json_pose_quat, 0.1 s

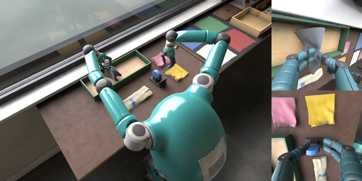R 433 -328 161, 0 1 -100, -100 0 0, 36, tips 0 -27 146, 12 26 147, -12 26 147. L 697 -1 153, 0 -50 -86, -1 -86 50, 0, tips 0 7 143, 12 -9 145, -12 -9 145. Base. Camera -185 440 1119, 48 -37 -80, -63 -78 -2
{"right": {"position": [0.433, -0.328, 0.161], "rotation": [0.002, -0.709, 0.705, 0.002], "gripper": 0.036, "thumb": [0.000, -0.027, 0.146], "index": [0.012, 0.026, 0.147], "middle": [-0.012, 0.026, 0.147]}, "left": {"position": [0.697, -0.001, 0.153], "rotation": [0.261, 0.965, -0.003, 0.000], "gripper": 0.000, "thumb": [0.000, 0.007, 0.143], "index": [0.012, -0.009, 0.145], "middle": [-0.012, -0.009, 0.145]}, "base": [0.000, 0.000, 0.000]}

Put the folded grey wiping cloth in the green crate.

{"left": {"position": [0.698, 0.011, 0.144], "thumb": [0.000, -0.002, 0.139], "index": [0.012, -0.001, 0.142], "middle": [-0.012, -0.001, 0.142]}}
